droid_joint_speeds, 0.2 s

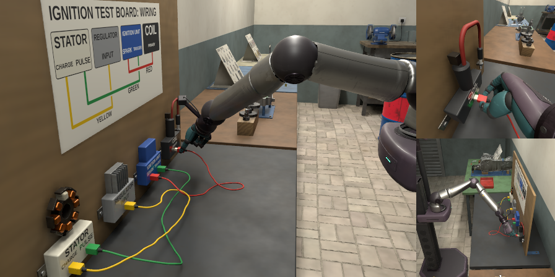R joints -21 77 -52 76 29 12 91, 730 -198 72, 57 0 -82, 0 -100 0, 4, tips 14 34 123, 16 60 124, 7 45 63, -10 43 56, -22 42 51. Torso joints 703. Base. Camera 383 954 515, 21 -92 -32, -98 -22 0

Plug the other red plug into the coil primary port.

[0.00, 0.00, 0.00, -0.01, 0.00, 0.00, 0.00, 1.00, 0.000, 0.000, 0.000, 0.000, 0.000, 0.000, 0.000, 0.000, 0.000, 0.000, 0.000, 0.000, 0.000, 0.000, 0.000, 0.000, 0.000, 0.000, 0.00]
